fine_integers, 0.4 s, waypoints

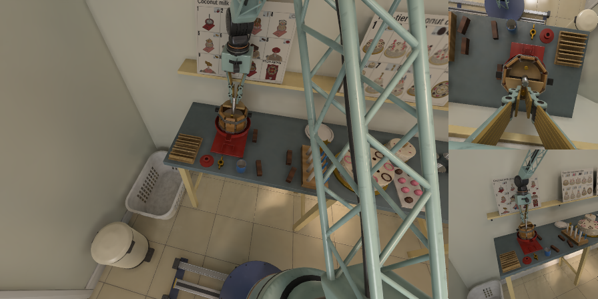R 810 346 233, 0 0 -100, 0 100 0, 12. Base. Camera 52 227 844, 58 13 -81, 22 -97 0
81004,34586,23301,60,31383,-13,1238,0,0,0

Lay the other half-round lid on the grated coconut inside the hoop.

81004,34587,20926,60,31305,14,0,1,-20,0
